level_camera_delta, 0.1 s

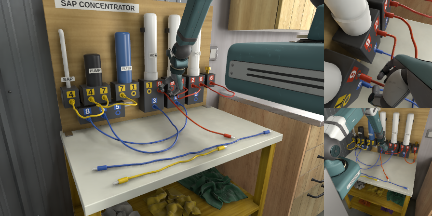R 7 258 976, -72 68 15, 68 64 37, 8, tips 17 31 106, 18 63 108, 7 45 69. Camera 404, 0 32 95, 100 -1 0

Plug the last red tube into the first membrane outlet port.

R499500500500500500492t501505501i501495500m500499505
